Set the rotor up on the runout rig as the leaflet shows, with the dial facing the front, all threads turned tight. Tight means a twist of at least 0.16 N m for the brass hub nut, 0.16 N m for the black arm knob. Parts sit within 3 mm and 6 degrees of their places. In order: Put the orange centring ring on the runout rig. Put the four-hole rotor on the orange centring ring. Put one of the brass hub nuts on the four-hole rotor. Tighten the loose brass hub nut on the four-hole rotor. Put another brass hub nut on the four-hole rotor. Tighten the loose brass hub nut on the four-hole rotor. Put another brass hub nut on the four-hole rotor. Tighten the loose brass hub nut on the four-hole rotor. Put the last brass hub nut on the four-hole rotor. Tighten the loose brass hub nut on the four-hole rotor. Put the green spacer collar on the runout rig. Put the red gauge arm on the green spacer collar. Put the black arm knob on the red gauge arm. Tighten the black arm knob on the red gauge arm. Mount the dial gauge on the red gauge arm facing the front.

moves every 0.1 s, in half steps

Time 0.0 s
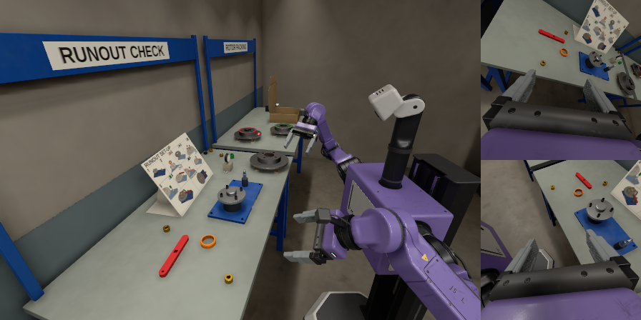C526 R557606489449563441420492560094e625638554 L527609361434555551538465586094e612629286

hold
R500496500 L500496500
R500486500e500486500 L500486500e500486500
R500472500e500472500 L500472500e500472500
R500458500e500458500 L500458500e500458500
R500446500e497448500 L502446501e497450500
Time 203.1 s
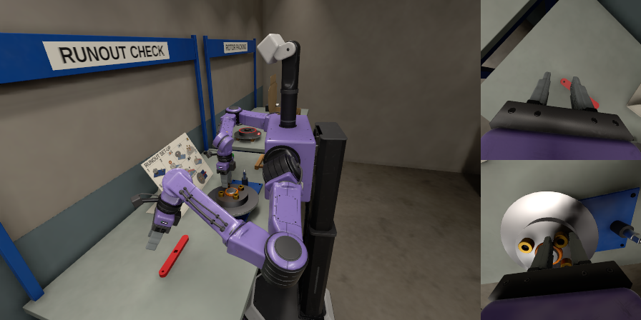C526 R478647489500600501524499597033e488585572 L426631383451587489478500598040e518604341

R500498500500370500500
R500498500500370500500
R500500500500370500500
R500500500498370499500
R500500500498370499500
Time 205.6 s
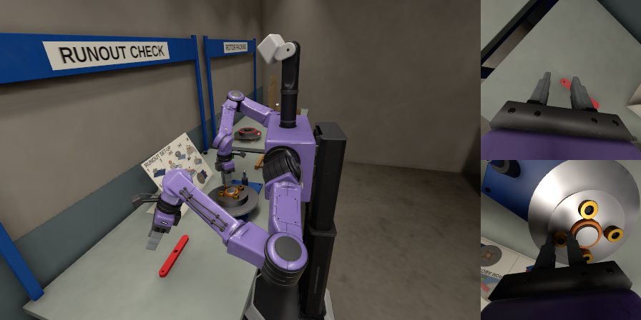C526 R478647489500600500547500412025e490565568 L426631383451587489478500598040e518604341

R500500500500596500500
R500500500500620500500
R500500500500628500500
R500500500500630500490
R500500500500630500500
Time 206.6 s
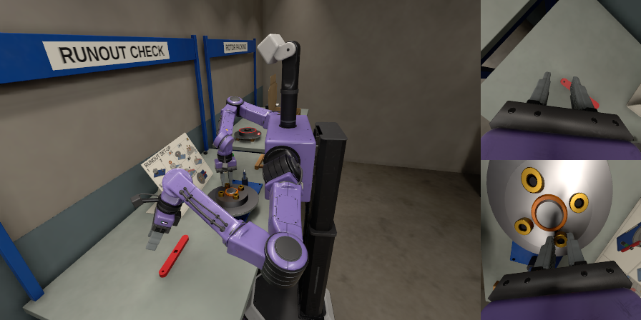C526 R478647489499600499401499487025e489573570 L426631383451587489478500598040e518604341

R500500500501630498500
R500500500501630498500
R500500500500630500500e496528505
R500500500500630500500
R500500500500630500500
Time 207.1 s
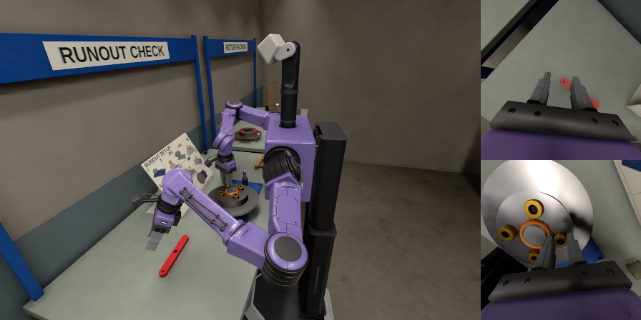C526 R478647489499600500438499579025e488579571 L426631383451587489478500598040e518604341

R500500500500630500500
R500500500500630500500
R500500500500630500500
R500500500500630500500
R500500500500630500500e499540504
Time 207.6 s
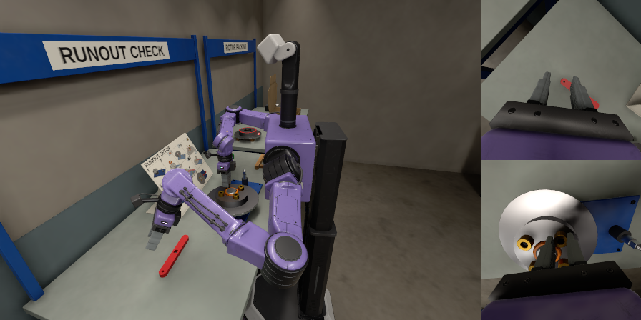C526 R478647489500600501536500593025e488585572 L426631383451587489478500598040e518604341

R500500500500632500500
R500500500500634500490
R500500500501626498500
R500500500501586498500
R500500500500542500500
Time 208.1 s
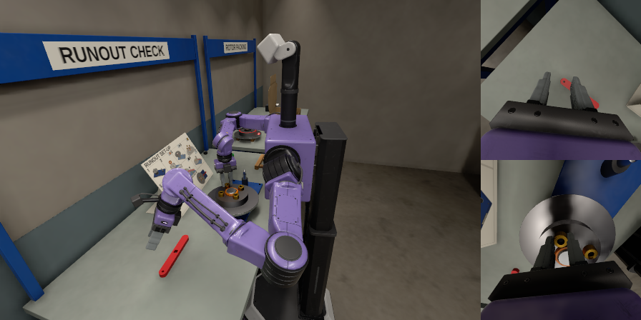C526 R478647490500600501597499525027e488593572 L426631383451587489478500598040e518604341

hold
R500500500
hold
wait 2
R500500500500530500500
R500500500500556500500
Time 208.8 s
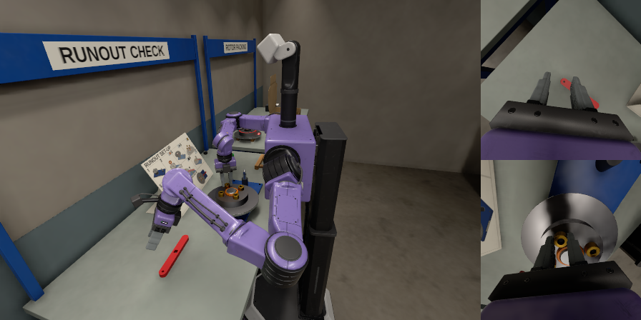C526 R478647489500600500599500517027e488594572 L426631383451587489478500598040e518604341

R500500500501552498500
R500500500501528498500
hold
hold
hold
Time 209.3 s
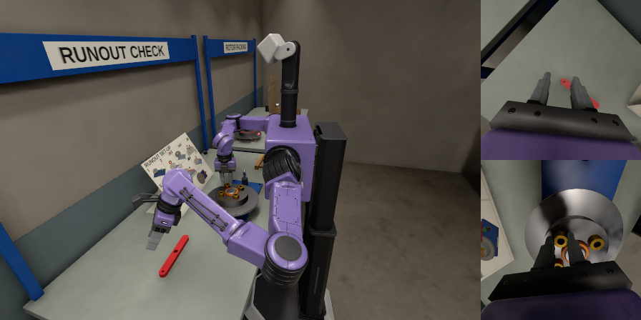C526 R478647489500600501600500494027e488595572 L426631383451587489478500598040e518604341

R500500500500502500510
R500500500500502500507
hold
hold
R502492501
